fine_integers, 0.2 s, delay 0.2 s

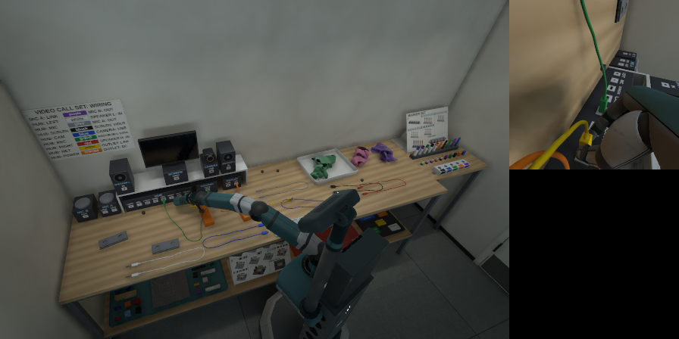R 859 323 47, 78 -26 -57, 33 94 1, 3, tips 16 33 125, 16 58 126, 6 45 62. Base. Camera -285 706 1282, 58 -48 -66, -62 -78 3
85864,32336,4714,3681,21520,-1774,306,1558,3347,12461,1568,5826,12581,622,4480,6234,0,0,0

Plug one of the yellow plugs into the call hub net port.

86210,32211,4671,3682,21520,-1769,0,1690,5094,11831,1816,4118,11882,620,4481,6336,-4,0,5
